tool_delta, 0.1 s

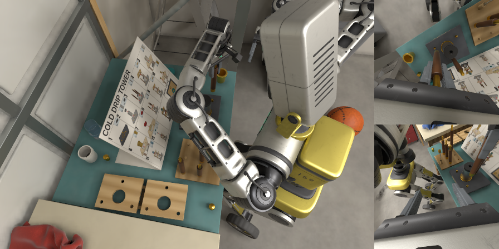R 255 712 628, -30 61 -73, -92 1 39, 76. L 73 721 593, 0 100 -1, -79 0 -61, 21. Base. Camera 971, -4 89 45, 100 5 0

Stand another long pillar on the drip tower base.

R500500500 L495492538500499500479 B500500500
